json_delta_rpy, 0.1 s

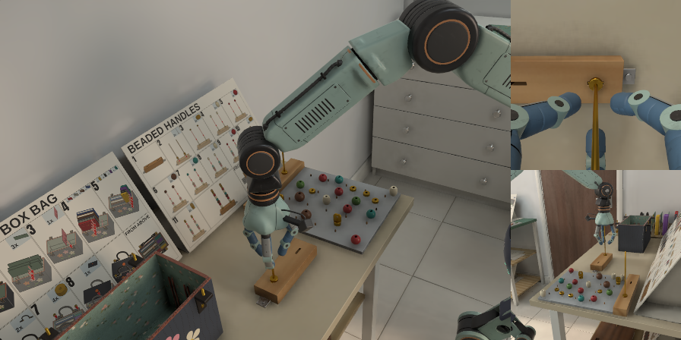R 529 242 905, -1 0 -100, 70 72 -1, 30, tips 0 -23 147, 20 11 147, -20 11 146. Base. Camera 232 906 1610, 35 -75 -56, -93 -36 -10

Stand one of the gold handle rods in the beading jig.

{"arm": {"position": {"x": 0.0, "y": 0.0, "z": 6.6}}}
